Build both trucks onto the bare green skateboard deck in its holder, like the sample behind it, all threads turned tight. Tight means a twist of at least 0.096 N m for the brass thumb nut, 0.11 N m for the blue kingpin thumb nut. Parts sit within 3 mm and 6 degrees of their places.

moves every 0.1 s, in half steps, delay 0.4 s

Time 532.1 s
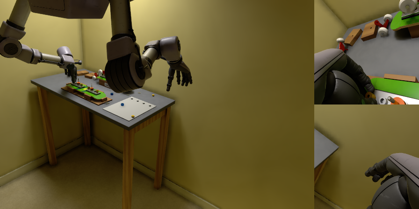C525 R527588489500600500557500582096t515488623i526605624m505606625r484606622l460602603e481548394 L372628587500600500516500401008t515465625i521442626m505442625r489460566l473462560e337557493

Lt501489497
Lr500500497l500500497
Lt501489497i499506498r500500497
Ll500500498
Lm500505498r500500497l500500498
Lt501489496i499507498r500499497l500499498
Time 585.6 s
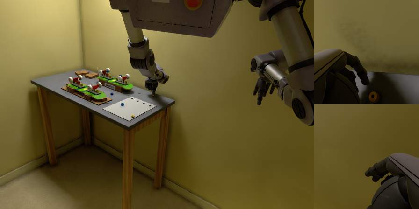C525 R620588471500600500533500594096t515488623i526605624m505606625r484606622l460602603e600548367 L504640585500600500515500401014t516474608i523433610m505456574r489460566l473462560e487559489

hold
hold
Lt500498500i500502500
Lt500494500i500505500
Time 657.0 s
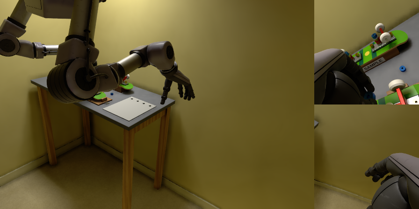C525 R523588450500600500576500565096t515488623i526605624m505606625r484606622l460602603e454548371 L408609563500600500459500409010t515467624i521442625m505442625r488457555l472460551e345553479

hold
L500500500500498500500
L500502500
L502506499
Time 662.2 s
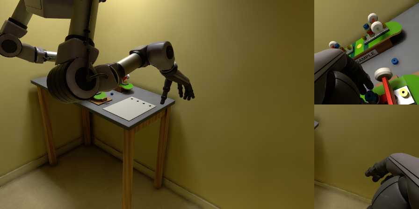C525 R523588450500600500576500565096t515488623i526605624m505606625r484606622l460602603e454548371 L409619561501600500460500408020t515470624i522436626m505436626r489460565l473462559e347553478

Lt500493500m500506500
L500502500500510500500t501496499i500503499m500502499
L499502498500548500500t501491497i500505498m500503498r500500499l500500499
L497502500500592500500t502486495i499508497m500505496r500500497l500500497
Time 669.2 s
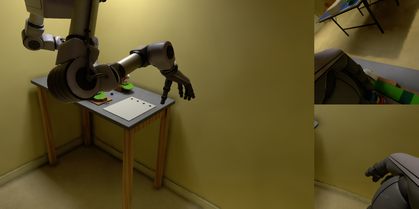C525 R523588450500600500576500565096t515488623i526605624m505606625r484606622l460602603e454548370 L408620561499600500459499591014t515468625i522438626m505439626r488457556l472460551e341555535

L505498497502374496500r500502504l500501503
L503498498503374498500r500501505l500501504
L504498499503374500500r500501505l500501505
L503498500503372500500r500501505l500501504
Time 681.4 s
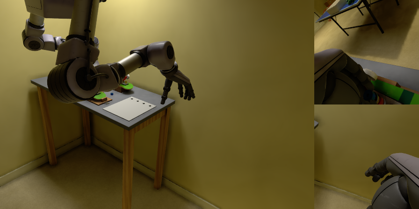C525 R523588450500600500576500565096t515488623i526605624m505606625r484606622l460602603e454548370 L408620561499600500450500587014t515468624i522439626m505439626r488458557l472460552e335551535

L502496496500372497500
L503496498500374497500
L502498499502372499500
L504498499504374499500
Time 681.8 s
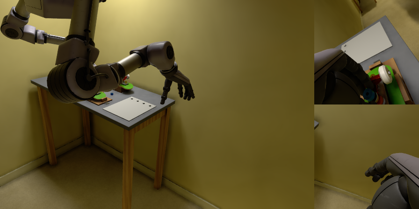C525 R523588450500600500576500565096t515488623i526605624m505606625r484606622l460602603e454548370 L407620561498600500404499528019t514471624i522435626m505438626r488458556l472460552e323543528

L504498499504382499500m500500501
L504496499503422498500m500497501r500501504l500501503
L501496502502468499500r500501505l500502505
L500498503m500497500r500501506
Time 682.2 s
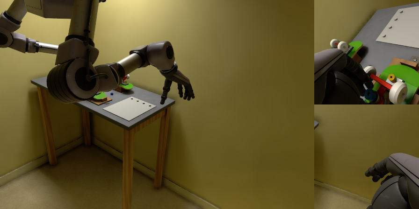C525 R523588450500600500576500565096t515488623i526605624m505606625r484606622l460602603e454548371 L407620561499600499417499444019t514471624i522435626m505439624r488458556l472460552e330549496

Lr500500505l500501503
L502500499t501499500i500503499m500501500r500500505l500500503
Lt501496500i499506499m500504500
hold
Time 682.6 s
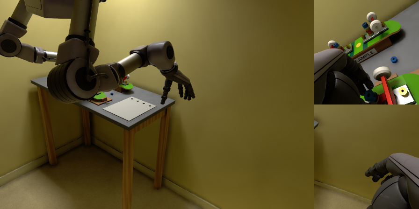C525 R523588450500600500576500565096t515488623i526605624m505606625r484606622l460602603e454548371 L408620561500600500460500408020t514471624i522435626m505437625r489459560l473462555e347553479

L500500500500502500500t500496500i500504500m500504500
L500500500500510500500t500502500i500499500m500504500
L500502500500550500500m500504500
L497502500500592500500t500499500i500501500m500499500
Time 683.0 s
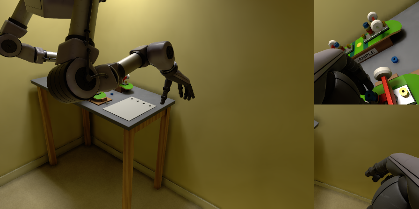C525 R523588450500600500576500565096t515488623i526605624m505606625r484606622l460602603e454548370 L408620561500600500460500408017t515470624i522438625m505437625r489460566l473462559e347553478

L496500501500618500500t500493499i500504499m500502499r500500499
L499498498500622500500t501488497i499506498m500504498r500500497l500500497
L499498498500624500500t501488497i499508498m500505498
L497500500497626500500i499508498r500500497
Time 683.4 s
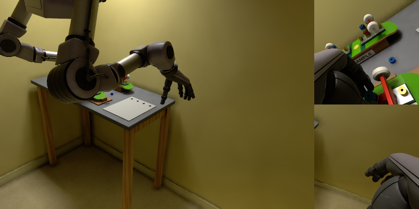C525 R523588450500600500576500565096t515488623i526605624m505606625r484606622l460602603e454548370 L408620561500600500448500415015t515470624i522439625m505441625r489460566l473462559e343553481

L497500500497624500500t501490497i499509498m500505498r500500497l500500498
L497500500497624500500i499509497r500500497l500500498
L497500500497624500500i499510497r500500497l500500498
L497500500497626502500r500499497l500499498
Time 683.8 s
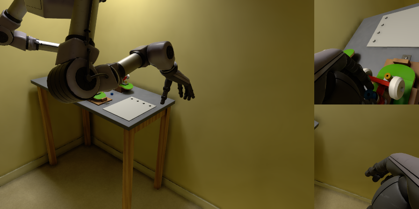C525 R523588450500600500576500565096t515488623i526605624m505606625r484606622l460602603e454548370 L408620561499600501402499482011t515466624i522438626m505442625r489460564l473462557e324546510

L496500501498626501500
L496500501498616501500i499509497r500499498l500499498
L496498501498574504500
L496498501498534504500r500499498l500499498
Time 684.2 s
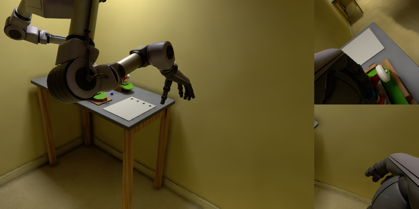C525 R523588450500600500576500565096t515488623i526605624m505606625r484606622l460602603e454548371 L408620561500600501422499562010t515465624i522438626m505442625r489460560l473462555e328546534

Lt501493498i500506498m500503499
Lt501492497m500503498r500499499l500499499
L496500501501498502500t501491497i499507498m500504498
L498500501500500500500t501490497m500505498
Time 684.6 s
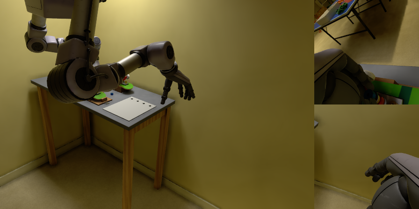C525 R524588450500600500576500565096t515488623i526605624m505606625r484606622l460602603e454548371 L408620561501600500486500599010t515466624i522439626m505443625r488458557l472461552e349559533

Li499508498m500505498
hold
Li499508497
L498500501500500500500
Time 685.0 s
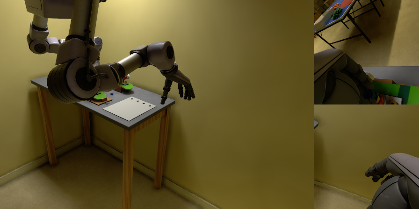C525 R523588450500600500576500565096t515488623i526605624m505606625r484606622l460602603e454548370 L408620561501600499489501599010t515466624i522439626m505442625r488457556l472460551e351560533

hold
hold
hold
hold
L497498500501496502500t501495499i500504499m500502499
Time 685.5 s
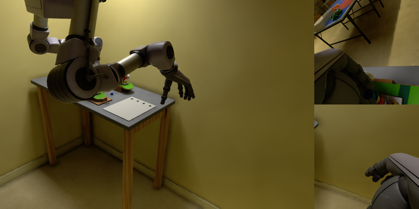C525 R523588450500600500576500565096t515488623i526605624m505606625r484606622l460602603e454548370 L408620561501600499490501600010t515466624i522439625m505442625r488457556l472460551e351560533

L494498499502486503500t500501500i500499500m500499500
L494500499502448503500
L494500499501406502500m500499500
L496498498500380500500t500501500i500499500
L499498498500372497500i500498500m500500499
L502500499500372497500t500502500i500498500m500500499
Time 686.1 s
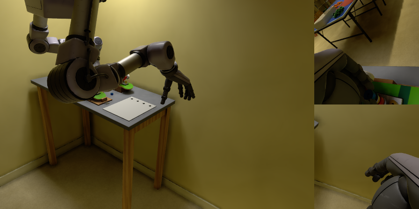C525 R523588450500600500576500565096t515488623i526605624m505606625r484606622l460602603e454548370 L408620561500600500484500599013t515467624i522438626m505441625r488457556l472460551e350560533

L502498499500374497500t500501500
L503498498500374497500m500501499
L503496498502374496500
L503496498502372496500
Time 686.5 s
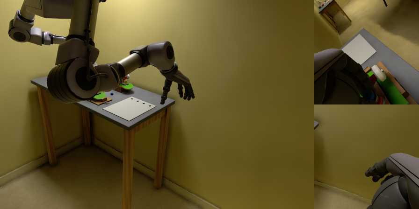C525 R523588450500600500576500565096t515488623i526605624m505606625r484606622l460602603e454548370 L407620561499600500418499557016t515468624i522436626m505438625r488457556l472460551e330547534

L503496498503372498500
L504498499503374498500
L504498499503382498500t500501500m500498501r500501503l500501503
L504496499503420498500r500502506l501502505
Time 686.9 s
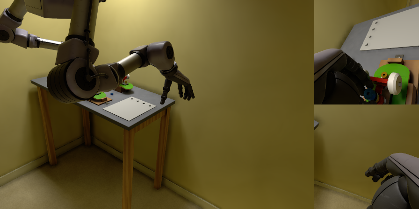C525 R523588450500600500576500565096t515488623i526605624m505606625r484606622l460602603e454548370 L408620561499600499404499473017t515469624i522435626m505438624r488457556l472460551e323545513

Lm500498501r500503507l501502506
Lt501501500r500501505
Lm500499500r500500504l500501503
Lt500499501i500503500m500502500r500500503l500500502
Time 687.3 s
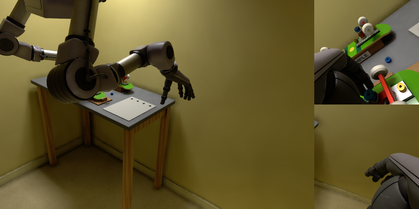C525 R523588450500600500576500565096t515488623i526605624m505606625r484606622l460602603e454548371 L408620561500600499457500410019t514470624i522435626m505437625r488458559l473461554e346553479

Lt500496501i499506500m500505500l500500502
Li499506500m500505500
L500500500498502501500t500494500i499506500m500506500
L500502500498510501500t500499499i500501499m500506500
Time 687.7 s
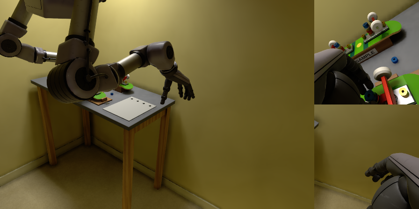C525 R523588450500600500576500565096t515488623i526605624m505606625r484606622l460602603e454548371 L408620561500600500460500408020t515470624i522435626m505436625r489460565l473463558e347553478

L498502501500550500500t500495498i500505498m500501499
L497502500500592500500t501489497i499506498m500502498r500500499l500500499
L497500500500618500500t501485496i499508498m500504497r500500497l500500497
L499500498500622500500t501485496i499511497m500505498
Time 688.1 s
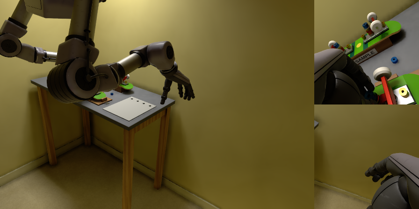C525 R523588450500600500576500565096t515488623i526605624m505606625r484606622l460602603e454548370 L408620561500600500458500409013t515469625i522440626m505442626r489460566l473462560e346553479

L497500500500624500500m500505498r500500497l500500497
L497500500497624500500r500500497
L497500502497626500500t501487496m500506497r500500497l500500498
L496500501497624500500
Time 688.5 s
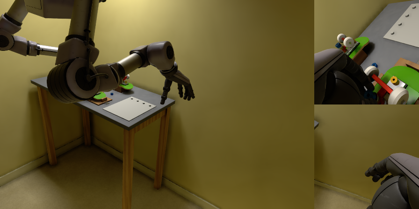C525 R523588450500600500576500565096t515488623i526605624m505606625r484606622l460602603e454548370 L408620561499600500413500451010t515466625i522440626m505442625r489460564l473462558e332550493

L497500500498624501500r500499497l500499498
L497500502498626501500
L497500502498624501500r500499497l500499498
L497500502498618501500
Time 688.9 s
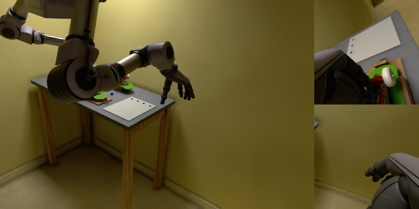C525 R523588450500600500576500565096t515488623i526605624m505606625r484606622l460602603e454548370 L408620561500600501406499534010t515465625i522440626m505442625r489460560l473462555e323543526

L498500501498574504500
L497500500498530504500r500498499l500499499
L496500501500506503500
hold
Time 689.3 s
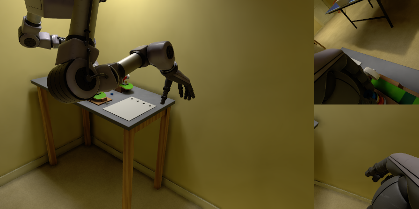C525 R523588450500600500576500565096t515488623i526605624m505606625r484606622l460602603e454548371 L408620561501600501466500594010t515465625i522440626m505441625r488459557l473461553e339554535

hold
L498500501500500500500
hold
hold
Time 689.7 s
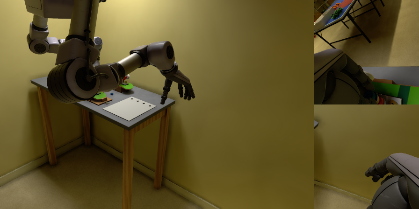C525 R523588450500600500576500565096t515488623i526605624m505606625r484606622l460602603e454548371 L408620561500600500489500599010t515466625i522440626m505442625r488457556l472460552e351560533

hold
Lt502489497i499509497m500505498
L496500501501488502500t501495499i500504499m500502499
L496500501501448502500t500501500i500499500m500499500
L496500498501406502500
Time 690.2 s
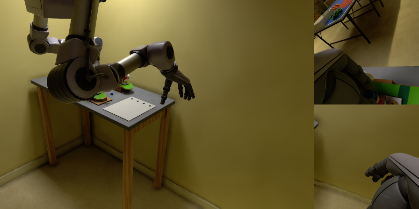C525 R523588450500600500576500565096t515488623i526605624m505606625r484606622l460602603e454548370 L408620561501600499490501599010t515466625i522440626m505442625r488457556l472460552e351560533

L496500498500380500500
L500500497500372497500t500501500i500499500m500501500
L502500499500372497500t500502500i500498500m500500499
L502498499500374497500t500504500i501494500m500497499r500501502l500501502
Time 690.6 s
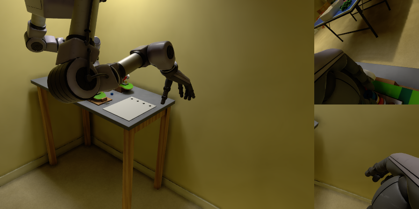C525 R523588450500600500576500565096t515488623i526605624m505606625r484606622l460602603e454548370 L408620561500600500469500595013t514467625i522439627m505440626r488457556l472460552e347558534

L503498498500374497500i500496499m500497499r500502506l500501504
L503496498502374496500i500498499r500503507l500502505
L503496498503372498500i500501499r500502506l500501505
L504496499503376498500m500501500r500501504
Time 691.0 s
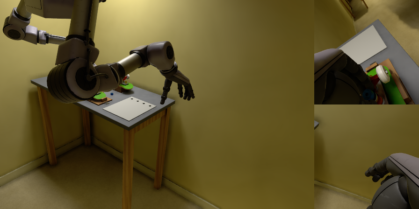C525 R523588450500600500576500565096t515488623i526605624m505606625r484606622l460602603e454548370 L407620561498600500407499538017t514469625i522436627m505437626r488457556l472460552e326544531

L504498499503374498500m500501500r500500503l500500502
L504498499503380498500i500501500
L504496499504424499500t501500500
L504496502503468500500
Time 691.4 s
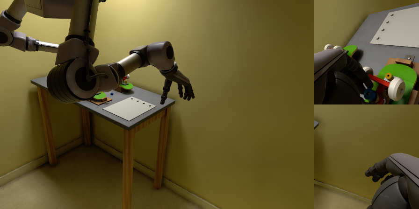C525 R523588450500600500576500565096t515488623i526605624m505606625r484606622l460602603e454548371 L408620561499600499417499444022t514471625i522434625m505435625r489460564l473462558e331549495

hold
hold
Lt500497500i500501500m500501500
Lt500494500i500505500m500505500
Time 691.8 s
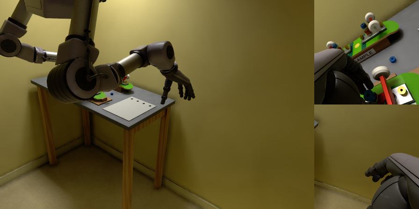C525 R523588450500600500576500565096t515488623i526605624m505606625r484606622l460602603e454548371 L408620561500600500459500409021t515471625i522435625m505436625r489460566l473462559e346553479

Lt500494500
L500500500500510500500t500499499i500505500m500505500
L500502500500550500500t500500499i500501500m500505500
L497502500500594500500t500496499i500501500m500500499
L496500501500618500500t501490498i500503499m500501499r500500499
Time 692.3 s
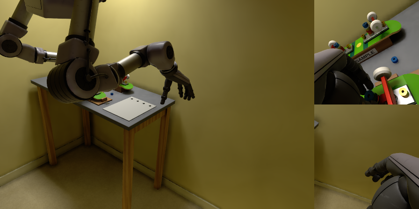C525 R523588450500600500576500565096t515488623i526605624m505606625r484606622l460602603e454548370 L408620561500600500460500408017t515469625i522437625m505437625r489460566l473462559e347553478

L497500500499622498500t501486497i499506498m500503498r500500497l500500498
L499498498497624500500t501486496i499509497m500505498
L499498498497624500500r500500497l500500497
L500500500497626500500t501488496r500500497
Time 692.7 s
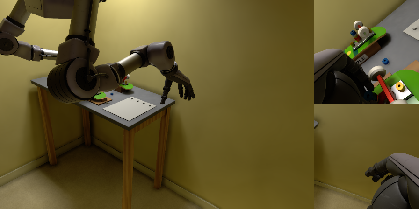C525 R523588450500600500576500565096t515488623i526605624m505606625r484606622l460602603e454548370 L408620561499600501425500434012t515467624i522438626m505441625r489460566l473462559e332550493

L499500498497624500500l500500498
L497498500497626500500r500500497l500500498
L497500500497624500500
L498500501498626501500r500499497l500499498
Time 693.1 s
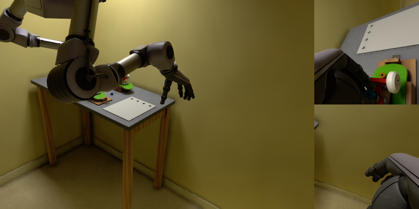C525 R523588450500600500576500565096t515488623i526605624m505606625r484606622l460602603e454548370 L408620561499600501400499503010t515465624i522439626m505441625r489460563l473462557e322544519

L498500501498616501500
L499498498498578504500
Lr500499499l500499498
L496500498500506503500
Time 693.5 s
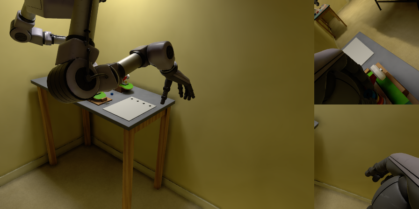C525 R523588450500600500576500565096t515488623i526605624m505606625r484606622l460602603e454548371 L408620561501600501446500584010t515465624i522439626m505441625r489460559l473462554e339553535

hold
L497500500r500499499l500499499
hold
Lt501491497i499506498m500504498
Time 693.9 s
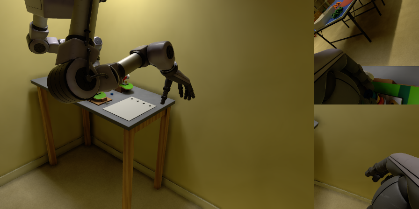C525 R523588450500600500576500565096t515488623i526605624m505606625r484606622l460602603e454548371 L408620561501600500488500599010t515465624i522439626m505441625r488459557l473461552e351560532

Lt500497499i500502499m500501499
L496500501501490502500t500501500i500499500m500499500r500501501l500501501
L497500500501450502500
L496500498500406500500i500499500m500499500
L496500498500380500500t500501500i500499500m500499500
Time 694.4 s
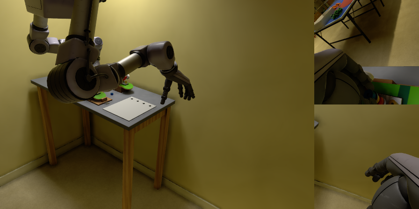C525 R523588450500600500576500565096t515488623i526605624m505606625r484606622l460602603e454548370 L408620561501600500489500599011t515466624i522439626m505441625r488457556l472460550e351560532

L499498498500376500500t500503500i500497500m500497500
L500498497500374497500i500497500m500498499
L500498497500374497500m500498499
L502498496502372496500m500499500r500500502l500500501
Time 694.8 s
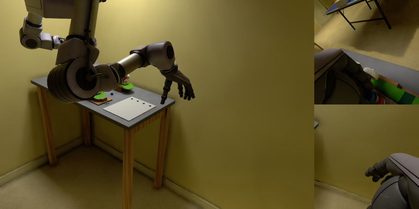C525 R523588450500600500576500565096t515488623i526605624m505606625r484606622l460602603e454548370 L407620561499600500440499580015t514468624i522437626m505438625r488458557l472461551e335551535

L505498497502372496500i500501500r500501505l500501504
L503496498502374496500r500501505l500501504
L503496500502372499500r500501505l500501504
L504498499503372500500r500501504l500501504
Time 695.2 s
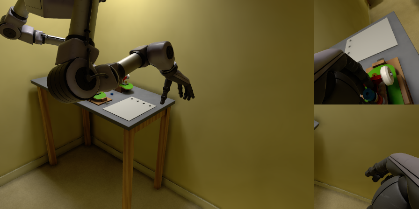C525 R523588450500600500576500565096t515488623i526605624m505606625r484606622l460602603e454548370 L408620561498600499400498506020t514470625i522434626m505436625r488458557l472461552e323544521

L504498499504380499500
L504496499504422499500r500500502l500500502
Ll500500501
L500498503503492500500
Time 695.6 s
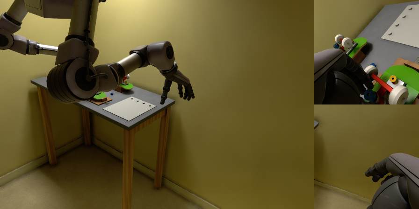C525 R523588450500600500576500565096t515488623i526605624m505606625r484606622l460602603e454548371 L408620561499600499424499435020t514470624i522435626m505436625r489460563l473462556e331549496

hold
hold
L498498501500502500500t501498500i500503500m500501501
Lt501495500i499506500m500504501
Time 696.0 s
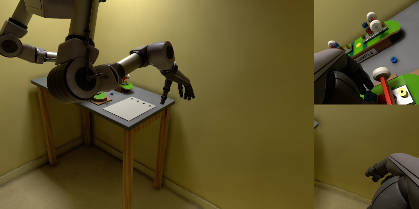C525 R523588450500600500576500565096t515488623i526605624m505606625r484606622l460602603e454548371 L408620561500600500460500408020t514470624i522435626m505436625r489460566l473462559e347554478

L500500500t500495500i499506500m500505500
L500502500500510500500t500499500m500506500
L500502500500550500500i500501499m500506499
L497502500500594500500t501496499i500504499m500501499
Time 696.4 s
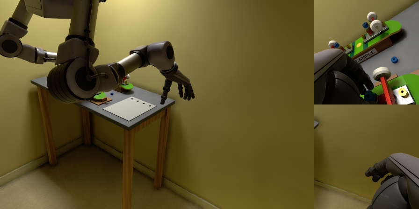C525 R523588450500600500576500565096t515488623i526605624m505606625r484606622l460602603e454548370 L408620561500600500460500408018t515469625i522437626m505436626r489460566l473462559e348553478

L496500501500618500500t501490497i500506498m500502498r500500499l500500499
L499500498497622500500t501486496i499508498m500503498r500500497l500500497
L499500498497622500500t500486496i499510497m500505498
L497498500497626500500r500500497l500500498
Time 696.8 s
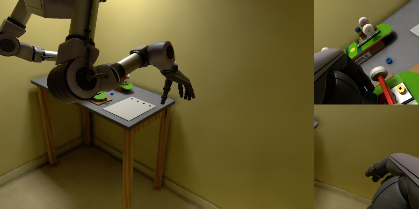C525 R523588450500600500576500565096t515488623i526605624m505606625r484606622l460602603e454548370 L408620561499600500440500420013t515469625i522440626m505442626r489460566l473462559e344553481

L497500500497626500500r500500497l500500498
L498500501497624500500l500500498
L498500501497626500500r500500497l500500498
L498500501498626501500
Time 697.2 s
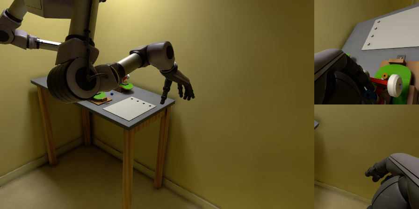C525 R523588450500600500576500565096t515488623i526605624m505606625r484606622l460602603e454548370 L408620561499600501400499503010t515466624i522440626m505442625r489460562l473462556e323544519

L498500501498624501500t502487496r500499497l500499498
L498500501498616501500
L498500501498576504500
L498498501498530504500r500499499l500499499
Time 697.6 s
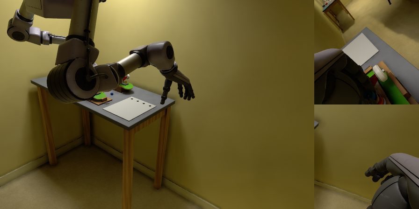C525 R523588450500600500576500565096t515488623i526605624m505606625r484606622l460602603e454548371 L408620561501600501430500571010t514466624i522440626m505441625r489460559l473462554e329546534

L498500501500506503500
L497500500
Lr500499499l500499499
Lt501490497i499507498m500504498
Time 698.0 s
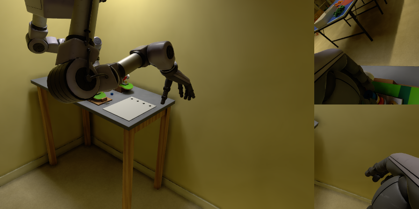C525 R523588450500600500576500565096t515488623i526605624m505606625r484606622l460602603e454548371 L408620561501600500488500599010t515466624i522441626m505442625r488458557l473461552e350560533

Lt500497499i500502499m500501499r500500501
L498500501501490502500t500501500i500499500m500499500r500501501l500501501
L498500501501450502500
L499500498501408502500t500501500i500499500m500499500
L499500498500382500500m500499500
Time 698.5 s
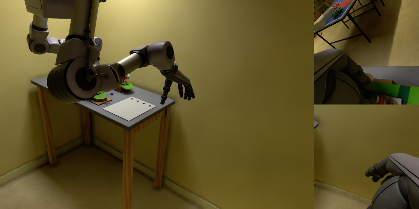C525 R523588450500600500576500565096t515488623i526605624m505606625r484606622l460602603e454548370 L408620561501600500489500599010t515466624i522441626m505442625r488457556l472460551e351560532

L502500499499374498500t500503500i500498500m500498500
L502498499500374497500t501504500i500495500m500496500r500501502l500501502
L502498499500376497500t501502500i500497500r500501505l500501504
L502498496502374496500i500499499m500498500r500502506l500501505
